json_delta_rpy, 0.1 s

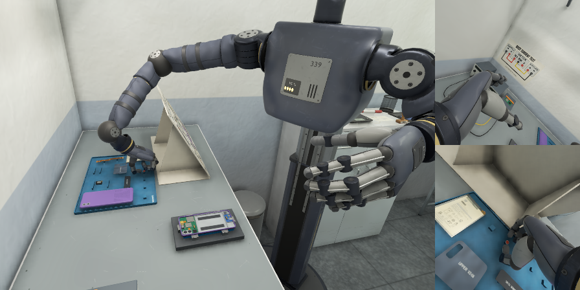R 370 -442 6, 0 0 -100, -96 28 0, 10, tips 18 29 107, 17 65 108, 7 43 74, -10 40 66, -21 39 60. L 471 201 385, 35 -88 -32, -93 -37 -1, 96, tips 15 12 123, 21 -106 124, 4 -106 125, -13 -107 122, -28 -104 102. Base. Camera 805 311 555, -67 -60 -45, -69 73 5

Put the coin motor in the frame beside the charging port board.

{}
